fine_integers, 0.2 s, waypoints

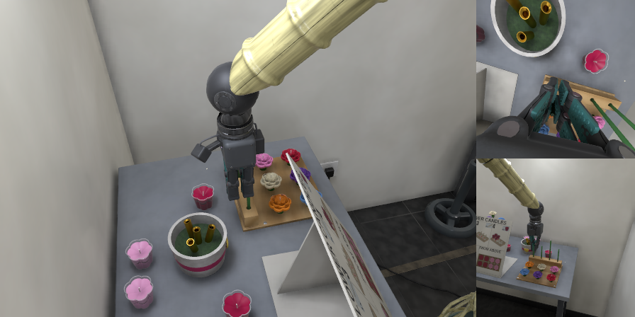R 714 -275 101, -1 0 -100, 6 -100 0, 5. Camera 777 293 671, -8 -75 -65, -99 15 -4
71373,-27494,10096,-31383,-927,127,543

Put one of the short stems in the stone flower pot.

71392,-27519,12365,-31383,-927,128,0
